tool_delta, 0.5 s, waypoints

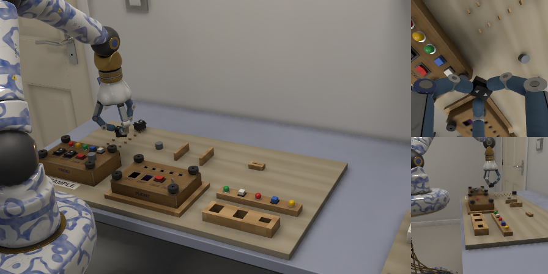R -275 648 1402, 2 100 3, 100 -1 -2, 27, tips 0 -20 131, 20 9 132, -20 10 133. Base. Camera 766, -3 44 90, 100 7 0

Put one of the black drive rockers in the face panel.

R385537497498500409485t500499500i487499494m513498493 B500500500
